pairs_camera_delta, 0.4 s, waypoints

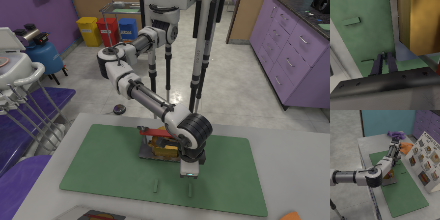R 71 198 537, 2 67 74, 8 -74 67, 16. Base. Camera 565, -1 -67 -74

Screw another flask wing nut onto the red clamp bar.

position x=+7 y=-87 z=-36 rotation rx=-0.5 ry=-17.2 rz=-18.9 grip=-7 | base forward=+0 left=+0 turn_left=+0.0
